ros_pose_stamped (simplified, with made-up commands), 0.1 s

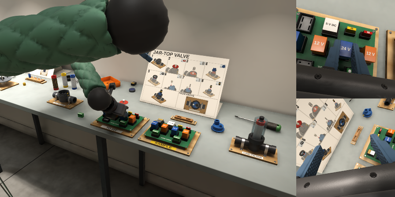R 782 -302 318, 63 -44 -64, -57 -82 -1, 90. L 671 -264 59, 69 24 -69, 33 -94 0, 21. Base. Camera 137 -977 577, 62 64 -44, 72 -69 1
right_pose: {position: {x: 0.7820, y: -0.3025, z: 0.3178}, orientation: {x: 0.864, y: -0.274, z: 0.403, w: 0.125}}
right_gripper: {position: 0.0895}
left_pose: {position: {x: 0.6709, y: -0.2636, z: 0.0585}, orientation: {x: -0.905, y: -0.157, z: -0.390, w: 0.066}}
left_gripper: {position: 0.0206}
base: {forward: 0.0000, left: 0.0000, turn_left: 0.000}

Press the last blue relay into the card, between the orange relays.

right_pose: {position: {x: 0.7827, y: -0.3027, z: 0.3173}, orientation: {x: 0.865, y: -0.274, z: 0.403, w: 0.124}}
left_pose: {position: {x: 0.6739, y: -0.2614, z: 0.0428}, orientation: {x: -0.908, y: -0.156, z: -0.384, w: 0.067}}
left_gripper: {position: 0.0000}
